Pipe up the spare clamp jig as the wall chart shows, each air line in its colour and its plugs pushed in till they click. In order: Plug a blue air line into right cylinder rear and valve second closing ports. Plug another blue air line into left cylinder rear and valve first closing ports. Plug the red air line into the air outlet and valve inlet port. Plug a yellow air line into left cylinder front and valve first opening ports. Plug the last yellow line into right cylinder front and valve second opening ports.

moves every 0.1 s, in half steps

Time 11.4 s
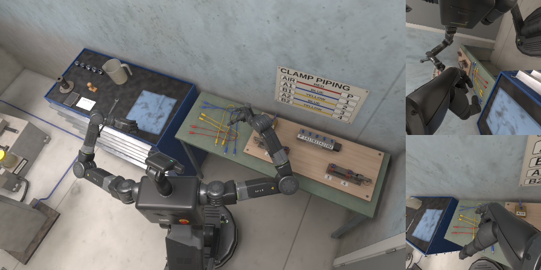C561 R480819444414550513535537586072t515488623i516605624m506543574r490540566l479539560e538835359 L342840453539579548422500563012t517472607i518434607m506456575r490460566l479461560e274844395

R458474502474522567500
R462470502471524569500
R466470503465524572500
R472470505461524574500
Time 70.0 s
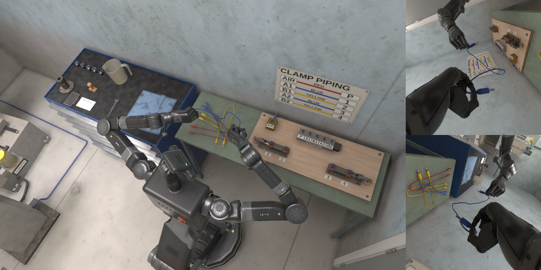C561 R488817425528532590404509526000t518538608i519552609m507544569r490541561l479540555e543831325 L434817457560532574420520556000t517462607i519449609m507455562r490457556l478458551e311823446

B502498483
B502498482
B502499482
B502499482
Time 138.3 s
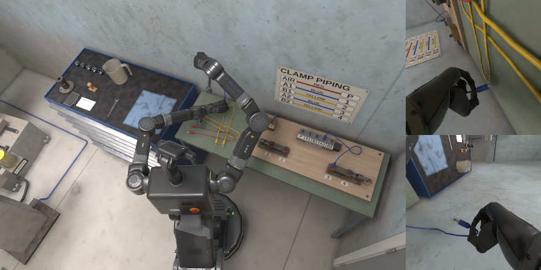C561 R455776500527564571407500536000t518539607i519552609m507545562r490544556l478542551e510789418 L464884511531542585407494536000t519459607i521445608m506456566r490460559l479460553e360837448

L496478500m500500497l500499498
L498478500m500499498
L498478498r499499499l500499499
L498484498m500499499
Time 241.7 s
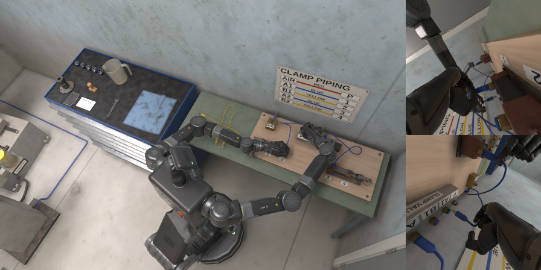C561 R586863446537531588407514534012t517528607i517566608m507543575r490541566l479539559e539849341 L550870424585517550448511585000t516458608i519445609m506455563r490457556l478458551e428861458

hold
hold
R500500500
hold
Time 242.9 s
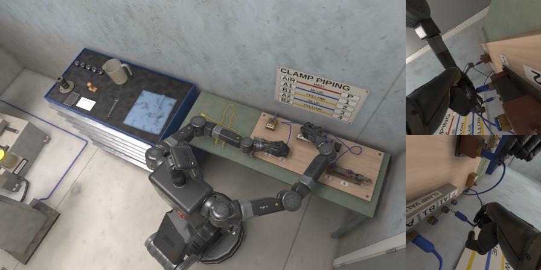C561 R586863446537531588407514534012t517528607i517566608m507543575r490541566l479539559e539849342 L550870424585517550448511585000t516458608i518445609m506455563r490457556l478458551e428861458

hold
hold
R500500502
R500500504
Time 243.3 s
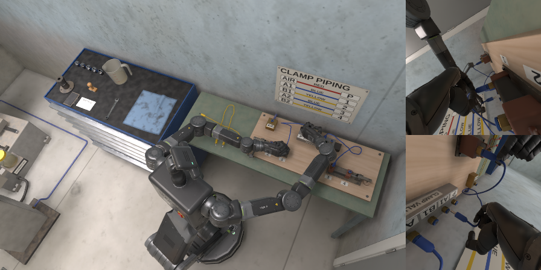C561 R586863446537531588407514534012t517528607i517566608m507543575r490541566l479539559e539849342 L550870424585517550448511585000t516458608i519445609m506455563r490457556l478458551e428861458

R503502508
R503502510
R503502510
R503502510
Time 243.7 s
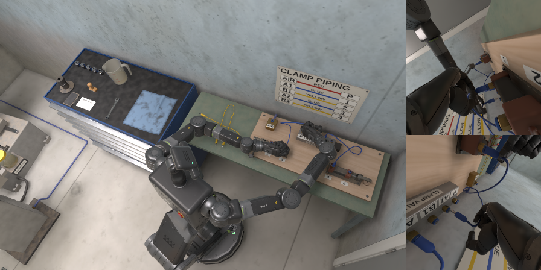C561 R586864448537531588407514534012t517528607i517566608m507543575r490541566l479539559e539848344 L550870424585517550448511585000t516458608i519445609m506455563r490457556l478458551e428861458

R503502508
R503500506
hold
hold
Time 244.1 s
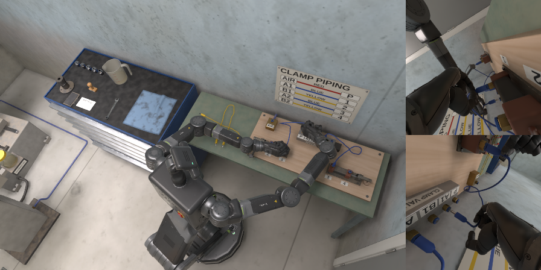C561 R587864449537531588407514534012t517528607i517566608m507543575r490541566l479539559e538848346 L550870424585517550448511585000t516458608i518445609m506455563r490457556l478458551e428861458

R500500502
hold
hold
hold
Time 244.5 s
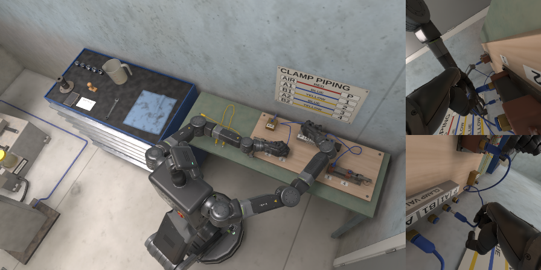C561 R587864449537531588407514534012t517528607i517566608m507543575r490541566l479539559e538848347 L550870424585517550448511585000t516458608i519445609m506455563r490457556l478458551e428861458

hold
hold
hold
hold
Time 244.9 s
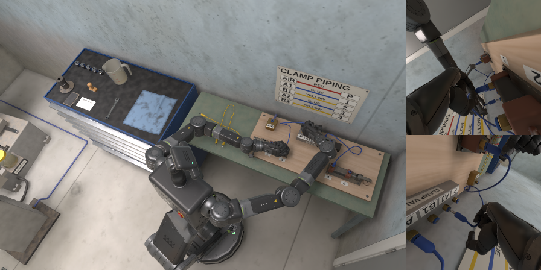C561 R587864449537531588407514534012t517528607i517566608m507543575r490541566l479539559e538848347 L550870424585517550448511585000t516458608i519445609m506455563r490457556l478458551e428861458

hold
hold
hold
R500502500
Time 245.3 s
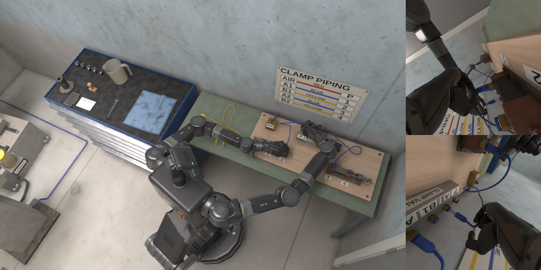C561 R587864449537531588407514534012t517528607i517566608m507543575r490541566l479539559e538848347 L550870424585517550448511585000t516458608i519445609m506455563r490457556l478458551e428861458

R500506500
R500508500
R498508502
R498510500
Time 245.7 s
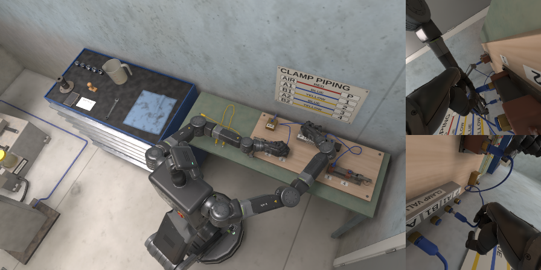C561 R587865449537531588407514534012t517528607i517566608m507543575r490541566l479539559e538849346 L550870424585517550448511585000t516458608i519445609m506455563r490457556l478458551e428861458

R498510498
R500510496
R498510496
R498510496
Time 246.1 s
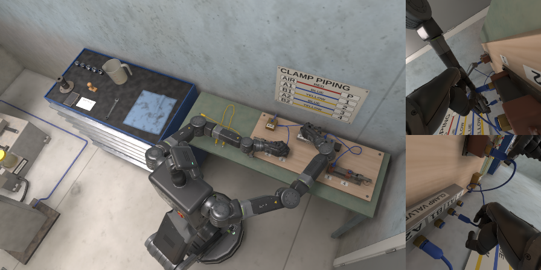C561 R586868448537531588407514534012t517528607i517566608m507543575r490541566l479539559e538850345 L550870424585517550448511585000t516458608i519445609m506455563r490457556l478458551e428861458

R498510496
R498510496
R498510496
hold
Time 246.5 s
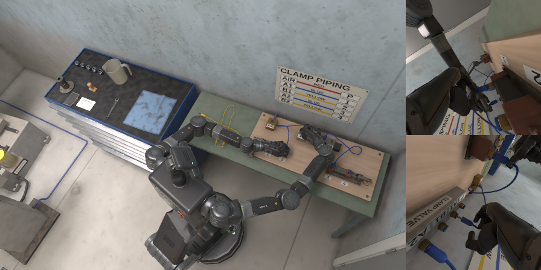C561 R586870447537531588407514534012t517528607i517566608m507543575r490541566l479539559e538852344 L550870424585517550448511585000t516458608i519445609m506455563r490457556l478458551e428861458

hold
hold
R500500504t500501499i500499499
R499502506t501505498i501495498m500500499r500500499
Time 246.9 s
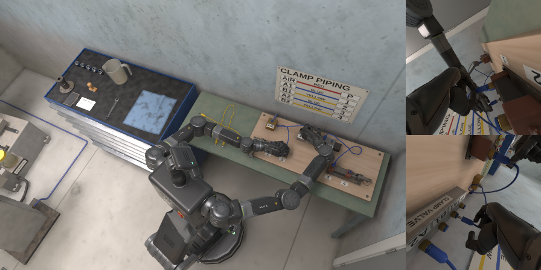C561 R586870448537531588407514534012t517528606i518566607m507543575r490541566l479539559e538852344 L550870424585517550448511585000t516458608i519445609m506455563r490457556l478458551e428861458

Rt500502500i500498500m500501500r500500501
Rt500504501i500496501
Rt500502501i500496501r500500501
Rt500503500
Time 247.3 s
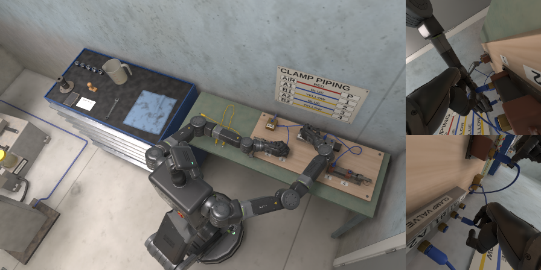C561 R586871448537531588407514534005t518532607i518561608m507544574r490540566l479539559e538852344 L550870424585517550448511585000t516458608i519445609m506455563r490457556l478458551e428861458

Ri501495500
Rt500503500i501495500
Ri501495500
Rt500503500i500495500
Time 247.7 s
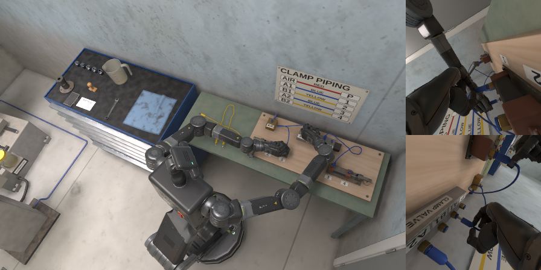C561 R586871448537531588407514534000t518535607i519556608m507544575r490540566l479539559e538852344 L550870424585517550448511585000t516458608i519445609m506455563r490457556l478458551e428861458

Rt500503500i500495500
Rt500503500i500500499
Rt500504499i500501499
Rt500505499
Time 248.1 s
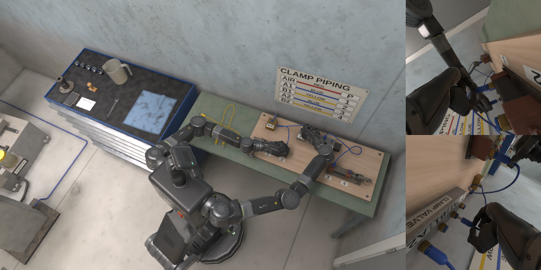C561 R586870448537531588407514534000t517538607i519556608m507544575r490540566l479539559e538852344 L550870424585517550448511585000t516458608i519445609m506455563r490457556l478458551e428861458

Rt500505499
Rt500505499
Rt500505499
Rt500501499
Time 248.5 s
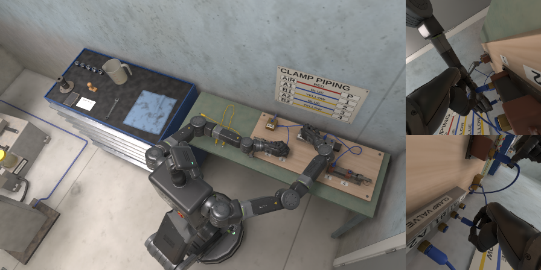C561 R586871448537531588407514534000t517540607i518558609m507544575r490540566l479539559e538852344 L550870424585517550448511585000t516458608i519445609m506455563r490457556l478458551e428861458

Rt502507495i502491495m500499498r500500498l500500499
Rt503513491i503486492m500500497r500500497l500500497
Rt503517489i503484490m500500497l501500497
Ri503484490m500500497r500500497
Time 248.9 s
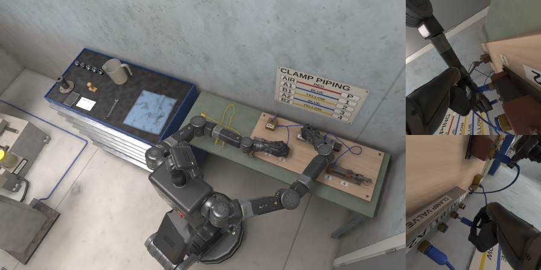C561 R586870448537531588407514534000t517541606i519555607m507544572r490540564l479539557e538852344 L550870424585517550448511585000t516458608i518445609m506455563r490457556l478458551e428861458

Rt503518488i504483489m500500497r500500497l501501498
Rt504519486i504482487m500500497l500500498
Rt504520486i504481487m500500497r500500497l500500498
Rm500500497r500500497l500500498
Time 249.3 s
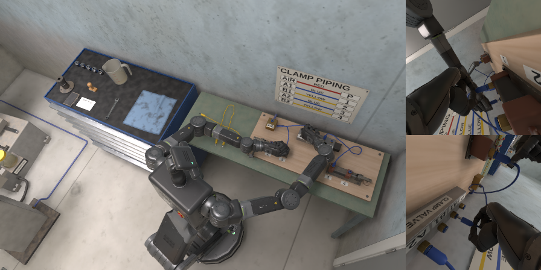C561 R586870448537531588407514534000t518541605i519555607m507544568r490540560l479540554e538852344 L550870424585517550448511585000t516458608i518445609m506455563r490457556l478458551e428861458

Rm500500497l500501498
Rm500500497r500501497l500501498
Rm500500497l500501498
Rm500500497
Rm500501498r499501499l500501499
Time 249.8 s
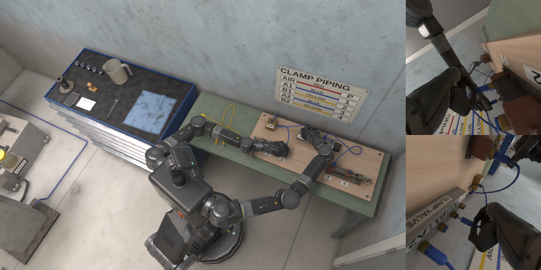C561 R586870448537531588407514534000t518542605i519555607m507544563r491541557l478541551e538852344 L550870424585517550448511585000t516458608i519445609m506455563r490457556l478458551e428861458

hold
Rr499501499
Rr500502499
hold
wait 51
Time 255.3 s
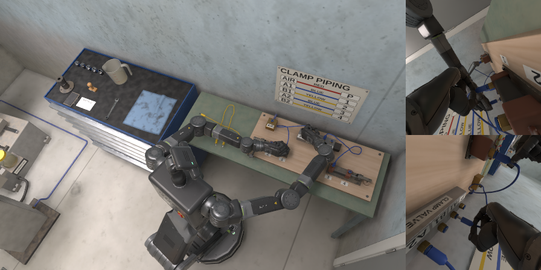C561 R586870448537531588407514534000t518542605i519555607m507545563r490543556l478542551e538852344 L550870424585517550448511585000t516458608i519445609m506455563r490457556l478458551e428861458

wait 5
R502500500
R504502498
R506504495
R506506495
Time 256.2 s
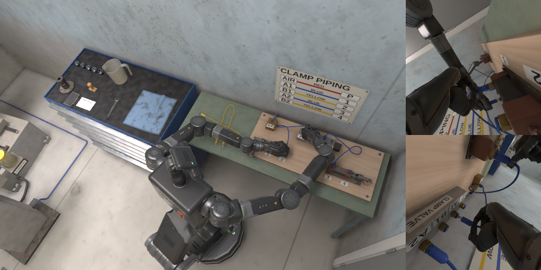C561 R586870448537531588407514535000t518542605i519555607m507545563r490543556l478542551e538852344 L550870424585517550448511585000t516458608i518445609m506455563r490457556l478458551e428861458

R504508498
R502514500
R500518500
R500522500
